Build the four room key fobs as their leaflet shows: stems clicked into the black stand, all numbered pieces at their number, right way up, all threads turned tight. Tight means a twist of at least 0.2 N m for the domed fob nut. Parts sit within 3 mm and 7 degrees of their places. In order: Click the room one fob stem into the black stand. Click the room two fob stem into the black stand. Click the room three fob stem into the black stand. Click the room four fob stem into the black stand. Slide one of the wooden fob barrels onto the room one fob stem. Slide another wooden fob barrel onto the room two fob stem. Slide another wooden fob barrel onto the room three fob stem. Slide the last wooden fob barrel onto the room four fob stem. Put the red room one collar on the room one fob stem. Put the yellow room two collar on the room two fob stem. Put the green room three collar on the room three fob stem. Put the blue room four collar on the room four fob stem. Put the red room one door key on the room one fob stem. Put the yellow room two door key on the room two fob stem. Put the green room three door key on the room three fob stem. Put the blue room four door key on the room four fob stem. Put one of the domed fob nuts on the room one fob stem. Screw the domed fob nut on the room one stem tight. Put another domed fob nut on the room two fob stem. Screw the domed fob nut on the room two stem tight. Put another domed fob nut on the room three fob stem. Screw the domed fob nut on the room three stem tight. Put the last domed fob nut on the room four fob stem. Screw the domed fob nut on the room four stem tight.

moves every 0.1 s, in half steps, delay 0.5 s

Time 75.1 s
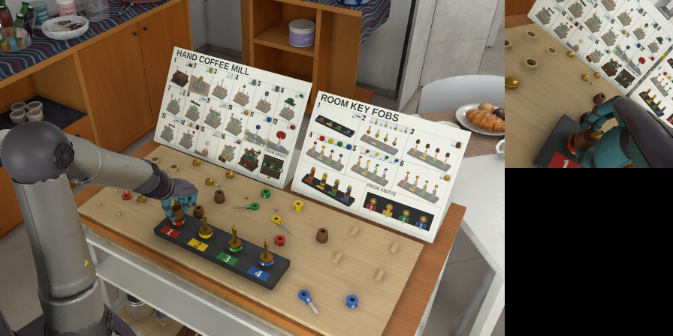C539 R448726484499600502551499586022t515525624i524563626m507562625r490543556l478542551e418614396

Rt500498500i500502500m500502500
Rt500496500i500504500m500504500
Rt500491500i500513499m500513500r500499502l500499501
Rr500498506l501497503
Rt500497500i499508500r500499505l500499504
Ri499502500r500499503l500499503
Rt500502500r500500502l500501504
Ri500499500r500500502l501499504
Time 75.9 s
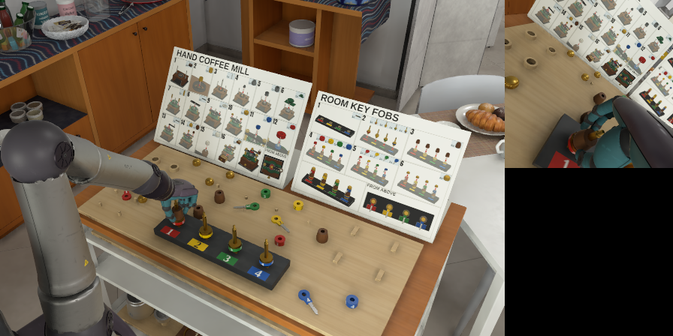C539 R448726484499600502551499586029t515522624i524566626m506565625r490543556l478542551e418614397

R500490496r500500502l501499504
R500476496r500500502
R500456498r500500502
R500438498r500500502
R502426500r500500502
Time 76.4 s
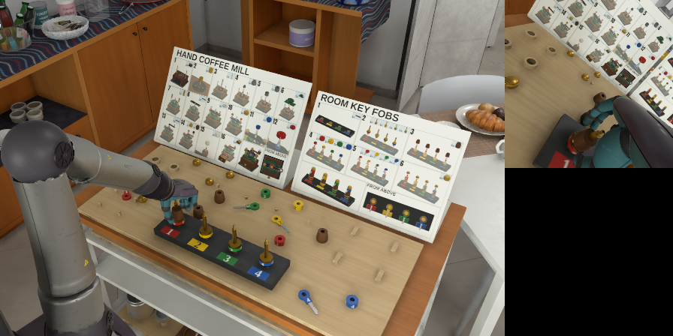C539 R448726484499600502551499586044t515517624i523576625m507576625r490541562l478540556e418614397

R506418506
R515432515500488500500
R523454527498472500500
R532476535498456498500
R534492540500448498500e534506540
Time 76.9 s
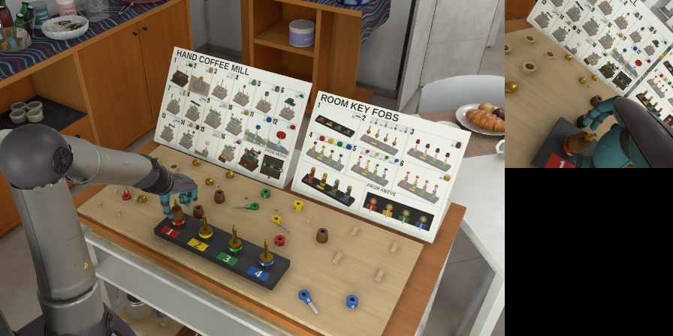C539 R448719484499600502551499586043t515518624i524576625m507576625r490541565l479539559e419613389

R530508535500440498500e550508542
R527522529502436500500
R523536525502428500500
R521550523502420500500
R517564519500416500500
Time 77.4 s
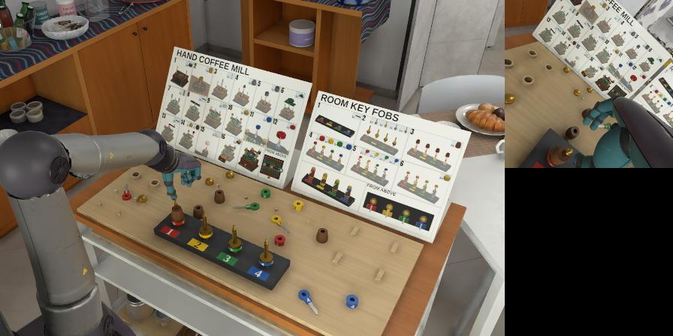C539 R452708489500600500535500593043t515518624i524576625m506576625r490541566l479539559e422613390

R513578515502420500500
R510580508502434500500
R506568504502460500500
R502546500
hold
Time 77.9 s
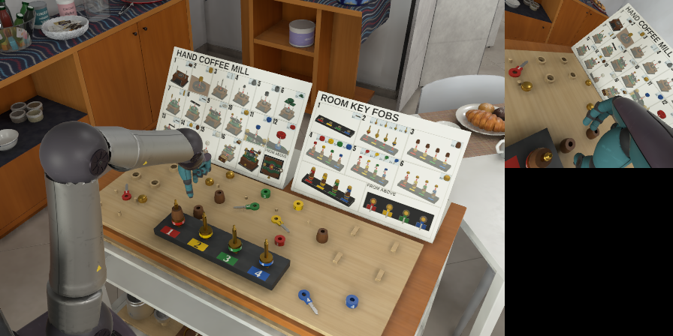C539 R458715496500600500485500599043t515518624i524576625m506576625r490541566l479539559e438618401

hold
hold
hold
R498510498
R498520498
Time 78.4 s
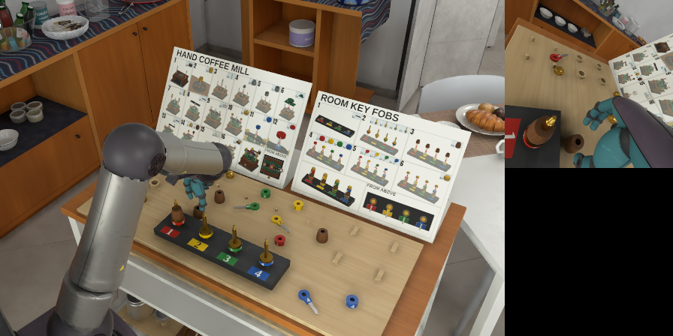C539 R460729498500600500451500587043t515518624i524576625m506576625r490541566l479539559e452624409

R498528498
R500530496500500500500
R500528496
R500524496
R500518498
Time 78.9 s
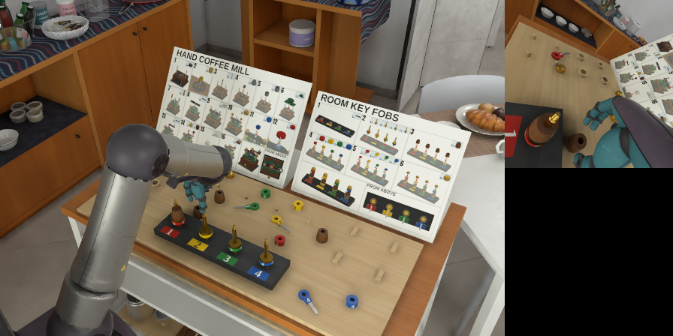C539 R459731498500600500451500587043t515518624i524576625m506576625r490541566l479539559e452625410

R500514498
R500508498
hold
hold
hold
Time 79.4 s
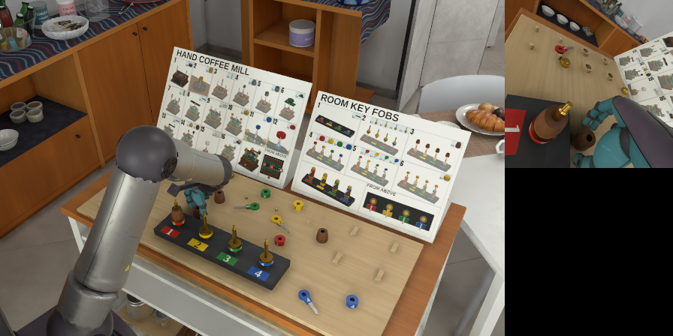C539 R459737498500600500451500587043t515518624i524576625m506576625r490541566l479539559e455627412

Rt500505500i500495500m500496500
hold
Rt500505500i500495500m500496500
Rt500504500i500495500m500496500
Rt500504500i500495500m500496500
Rt500504500i500495500m500496500
Rt500504500i500495500m500496500
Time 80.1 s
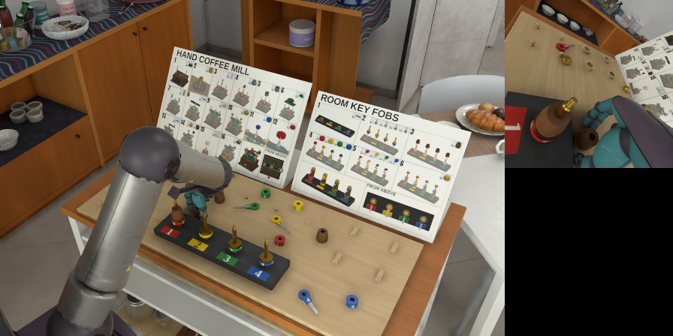C539 R459738498500600500451500587039t515520624i524573625m506574625r490541566l479539559e456628413

Rt500499500i500497500m500496500
Rt500499500i500499500m500496501
Rt500502499i500498499m500501500
Rt501511498i499495499m500498499r500500499
Rt502517496i499492498m500496497r500500497l500500497
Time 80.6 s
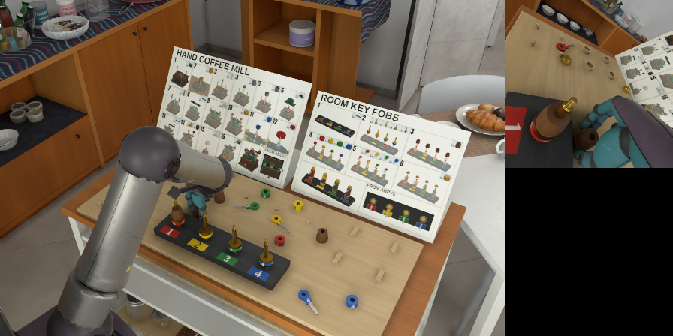C539 R459738498500600500451500587027t515525624i524566626m506568625r490541566l479539559e456628413

R500492498t501513497i499493498l501500497
R500478498t502513497i499491498m500495498r500500497
R500452494500504500500i498491497r500500497l501501497
R503424484500512500500t502514497
R507400470500526500500r499500497
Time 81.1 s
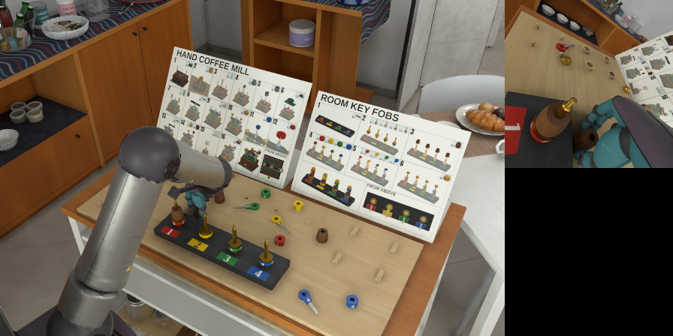C539 R459738498500600500451500587024t515526624i524565626m506566625r490541565l479539559e456628413

R514388457500542500500r499500497l500500498
R519388441500554500500
R523398425500558500500t503516495i499490497m499494498r500501497l500500498
R526418411500554500500t503518495i499489497m499493498l500501498
R530448401500546500500t503520494i498488497
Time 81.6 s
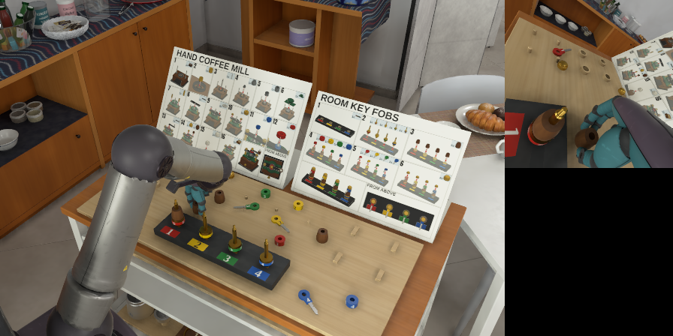C539 R460729497500600500455500589023t514527624i524565625m507565624r491541561l479540555e449622407

R526480413500532500500t503519494r500501499l500501499
R519508441r500502499l500501499
R509518470i498487496
R505514488498502500500t502512497i499490497m500496499
hold
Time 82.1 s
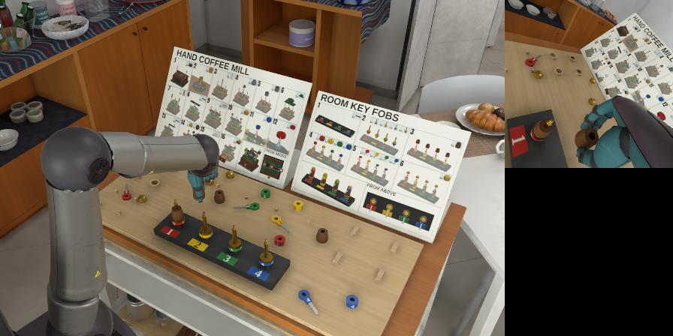C539 R464708482500600500491500600022t515528624i524565626m506564624r490541557l479540552e428613387

hold
hold
R500508496502500500500
R500516496504500502500
R500522494504500502500
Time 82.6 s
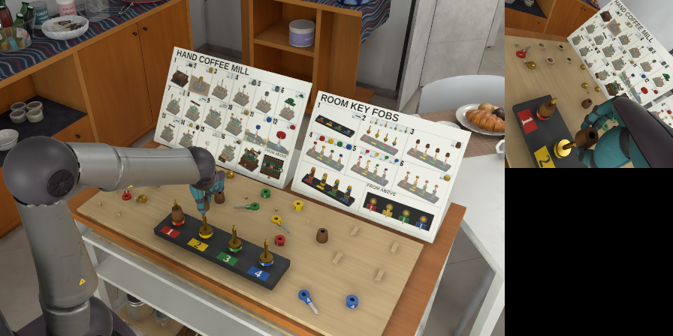C539 R467709473500600500502500600022t515528624i524565626m506564625r490543556l478542551e425613384

R500522494
R500518496502500500500
R500516498
R500514498
R500512498
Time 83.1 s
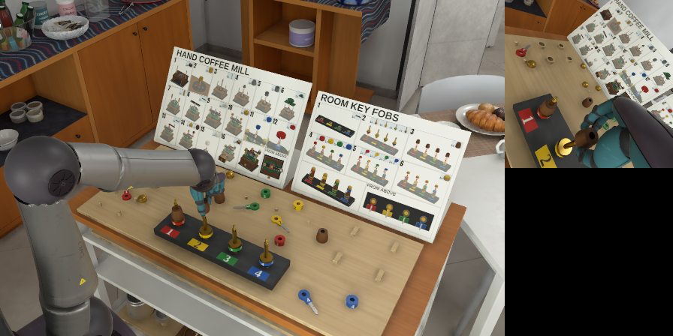C539 R467711472500600501503499600022t515527624i524565626m506564625r490543556l478542551e426613384

hold
hold
hold
R500510498
R500522498
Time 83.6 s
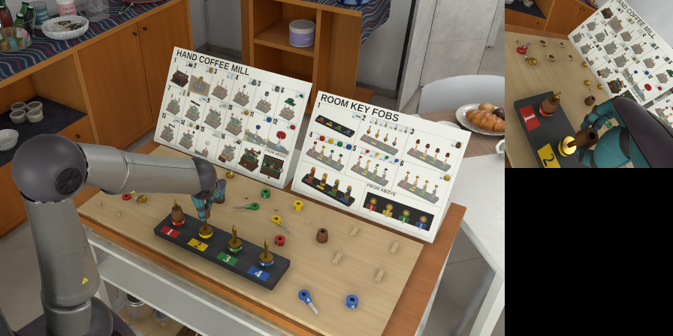C539 R467715472499600502503498600022t515527624i524565626m506564625r490543556l478542551e427613386

R500532498
R500536498
R500536498
R500534496
R500528496
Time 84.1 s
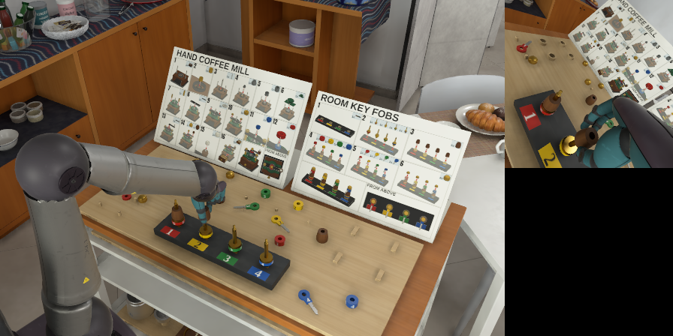C539 R467717472499600502503498600022t515527624i524565626m506564625r490543556l478542551e429613387

R500520498
R500512498
hold
hold
hold
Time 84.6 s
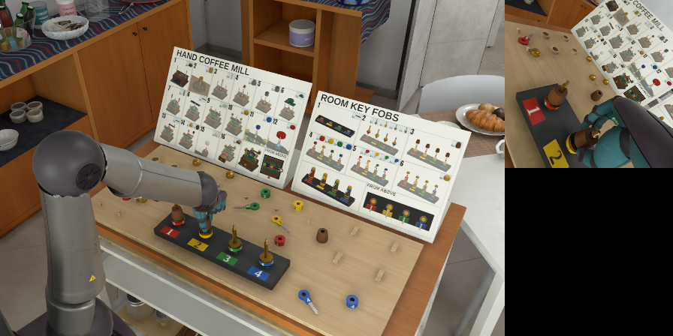C539 R467725472499600502503498600022t515528624i524565626m506564625r490543556l478542551e433614390

Rt501507498i499495498m500498499
Rt501500500i500499500m500499500
Rt500498500i500502500m500502500
Rt500496500i500504500m500504500
Rt500490500i500511500m500511500r500499502l500499501
Ri499510499m500510500r500497503l501498505
Rt500495500i499506499r500499505l500499504
Ri499501500r500499503l501498504
Rm501500500r500501505l500499504
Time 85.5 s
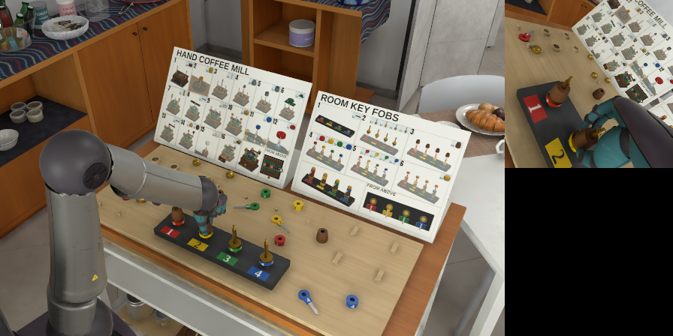C539 R467726472499600502503498600026t515526624i525567626m506565625r490543556l478542551e434615391

Rr500499505l501499504
Rr500499505l500501503
Rl500500502
R500490498l500500501
R498474498
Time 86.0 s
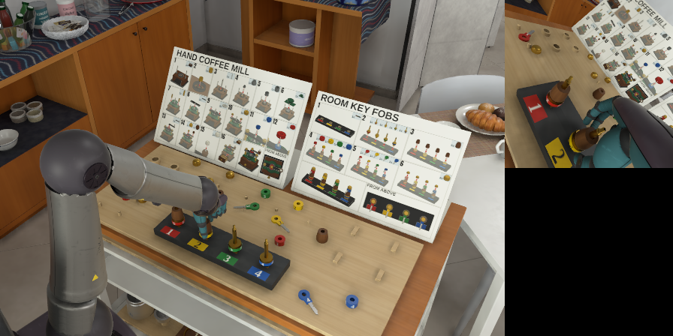C539 R467726472499600502503498600044t515517624i524576625m506576625r490541560l478539555e434615391

R498454498
R498436498
R502426504
R503422514
R506434542
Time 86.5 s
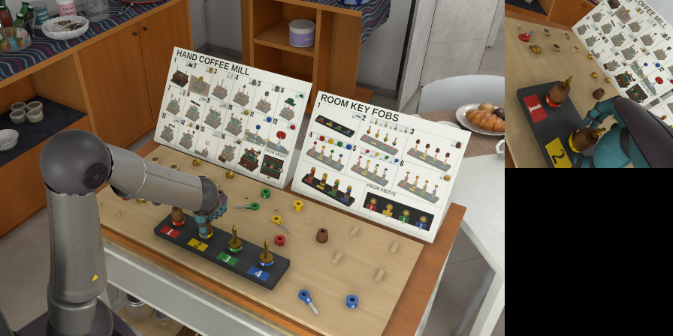C539 R467726472499600502503498600043t515518624i523576626m507575625r490540566l478539559e433614390

R510456581
R515484611
R518508627498500500500
R516532627e559532605
R515552621498500498500
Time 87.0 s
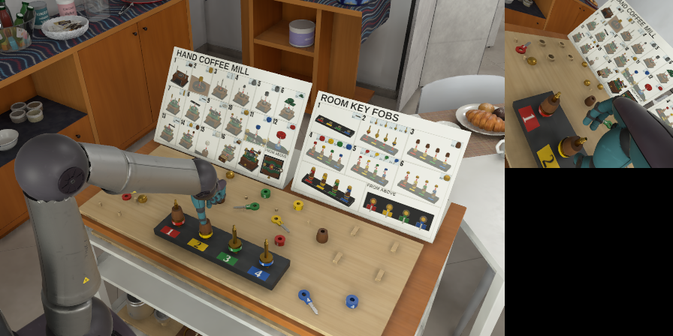C539 R467712474500600502503498600043t515518624i523576626m507575625r490540566l478539559e427613385

R511572607
R510586589
R509584560
R505570532
R501546512
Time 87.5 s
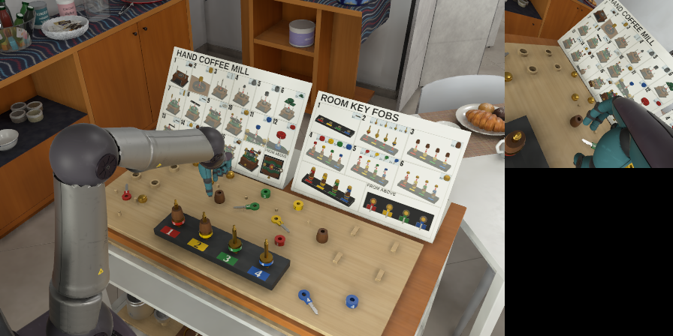C539 R471711498499600501502500600043t515518624i523576626m507575625r490540566l478539559e439618404

R500524502
R500508498
hold
hold
R500508496
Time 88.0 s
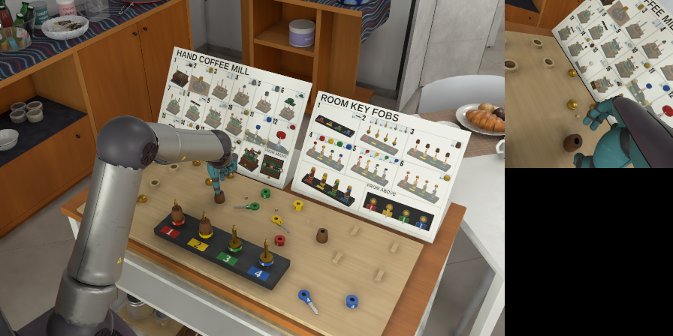C539 R473728514500600500502500600043t515518624i523576626m507575625r490540566l478539559e447627419

R500518498
R502528496
R502530498
R502528496
R498524498
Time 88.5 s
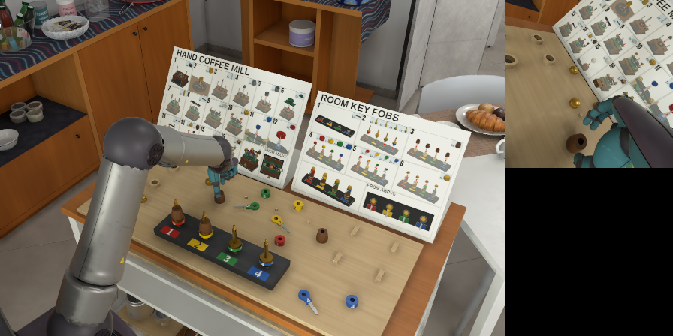C539 R473730514500600500502500600043t515518624i523576626m507575625r490540566l478539559e448627419

R500518498500500500500
R500514498
hold
hold
hold
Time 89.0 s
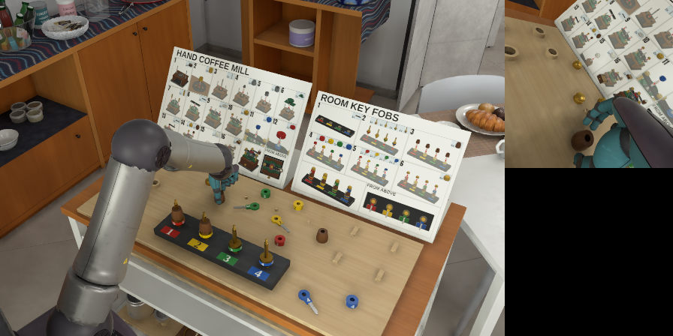C539 R473736514500600500502500600043t515518624i523576626m507575625r490540566l478539559e451630421

Rt500505500i500494499m500495500
hold
Ri500494500
Rt500504500i500496500m500495500
Rt500504500i500496500
Rt500504500i500495500m500495500
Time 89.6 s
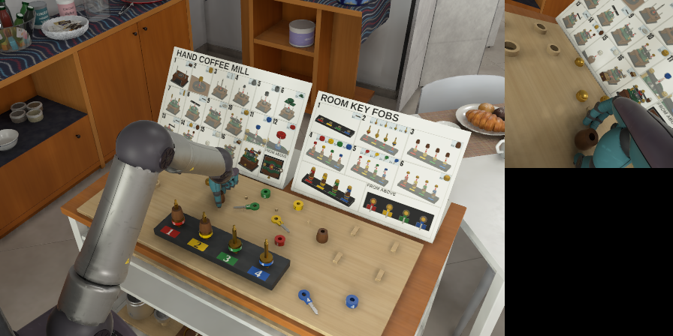C539 R473738514500600500502500600041t515518624i523575626m507575625r490540566l478539559e452631422

Rt500504500i500496500m500495500
Rt500499500i500501500m500495500
Rt500503500i500499500m500499500
Rt501511497i499495498m499497498r500500498l501500498
Rt501517496i499492498m499495497r500500497
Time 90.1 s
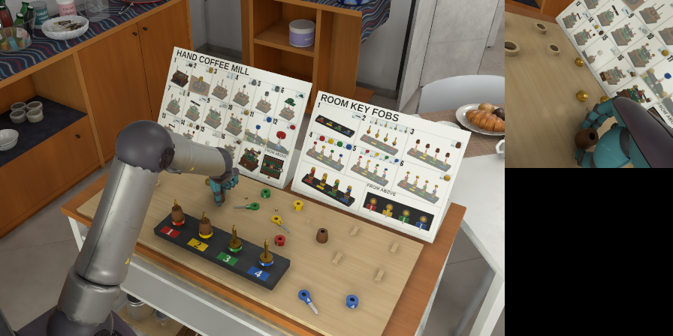C539 R473738514500600500502500600027t515525624i524567625m507567625r490540566l478539559e452631422

Rt501513497i499494499m500495498l501501497
R500496498t501513497i499494499m500494498r500500497l501500497
R500486498r500500497
R500470494i499493498r500500497l500500498
R505444476t501514497r500500497l500500498
R510424454t501514496m500493497l500500498
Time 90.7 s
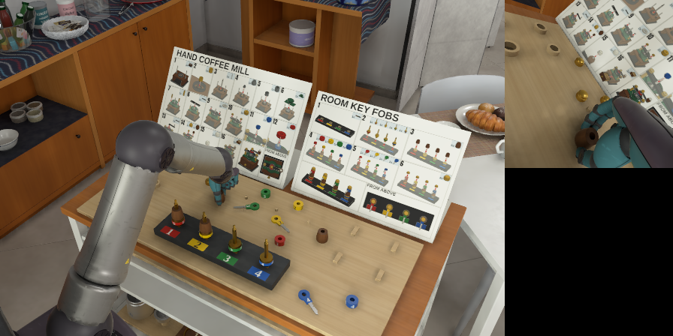C539 R473738514500600500502500600023t515527624i523565625m506565625r490540564l479539558e452631422

R517412433r500501497l500501498
R520410417t501515496i499492498l500501498
R524416405t501517495i499491497m500492497
R527422397t502518494m499491497r499501499l500501499
R527432391r499501499
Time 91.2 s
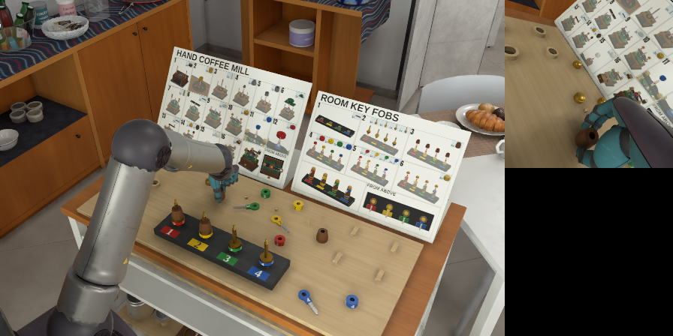C539 R473732512500600500503500600023t515527624i523565625m506565625r491540560l479539554e449627417

R527442387l500501499
R529452383t502518495r500501499l500501499
R529464379
R529478381
R527494391
